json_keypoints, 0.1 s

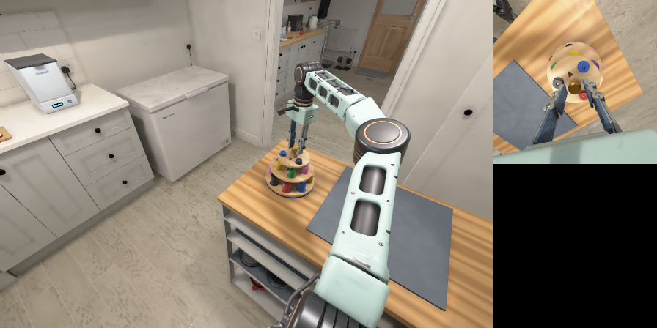R 631 -245 1074, -1 -1 -100, 96 28 -1, 40. Base. Camera 2 114 1581, 74 -18 -65, -24 -97 0
{"arm": {"points": [631.7, -244.1, 1193.8, 601.9, -253.4, 1074.1, 660.0, -236.7, 1073.6]}, "base": [0.0, 0.0, 0.000]}

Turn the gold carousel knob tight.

{"arm": {"points": [631.7, -243.6, 1193.3, 609.4, -265.4, 1073.6, 653.7, -224.4, 1073.1]}}
